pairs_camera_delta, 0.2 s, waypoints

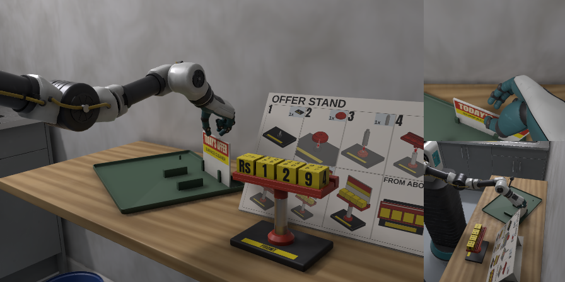R 9 -30 1235, -11 77 63, 91 -18 38, 21, tips 15 29 125, 24 65 125, 6 64 126, -10 40 66, -21 39 59. Base. Camera 424, -4 -97 -25

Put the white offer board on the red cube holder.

position x=+1 y=+18 z=+5 rotation rx=+0.0 ry=+0.0 rz=+0.0 grip=-1 thumb thumb_x=+0 thumb_y=+0 thumb_z=+0 index index_x=+0 index_y=+0 index_z=+1 middle middle_x=+0 middle_y=+0 middle_z=+0 ring ring_x=+0 ring_y=+0 ring_z=+0 little little_x=+0 little_y=+0 little_z=+0 | base forward=+0 left=+0 turn_left=+0.0
